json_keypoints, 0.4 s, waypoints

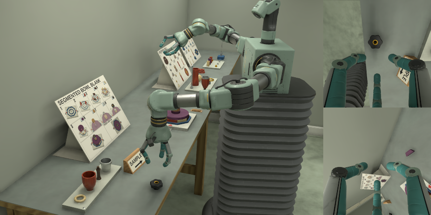R 525 -348 340, 81 11 -57, -57 40 -72, 52, tips 0 -34 146, 29 17 146, -30 17 146. L 500 502 103, 0 0 -100, 96 27 0, 60, tips 0 38 146, 33 -19 146, -33 -19 146. Base. Camera 426 1655 778, 5 -93 -37, -100 -6 1
{"right": {"points": [427.2, -360.9, 409.5, 544.9, -362.2, 366.4, 504.2, -333.1, 314.6], "thumb": [0.0, -33.9, 146.4], "index": [29.3, 16.8, 146.3], "middle": [-29.6, 17.4, 146.1]}, "left": {"points": [500.4, 502.6, 223.2, 538.8, 513.2, 103.2, 461.9, 491.5, 103.2], "thumb": [0.0, 38.3, 146.4], "index": [32.6, -18.9, 146.3], "middle": [-32.8, -18.9, 146.5]}, "base": [0.0, 0.0, 0.000]}

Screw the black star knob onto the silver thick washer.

{"right": {"points": [427.2, -360.9, 409.5, 544.8, -362.2, 366.5, 504.0, -333.0, 314.5], "thumb": [0.0, -34.0, 146.4], "index": [29.5, 17.5, 146.2], "middle": [-30.0, 17.9, 146.1]}, "left": {"points": [503.4, 544.3, 202.3, 542.1, 556.8, 82.5, 465.2, 533.4, 82.1], "thumb": [0.0, 38.4, 146.5], "index": [32.9, -19.0, 146.3], "middle": [-33.2, -19.1, 146.5]}, "base": [0.1, 0.0, -0.001]}
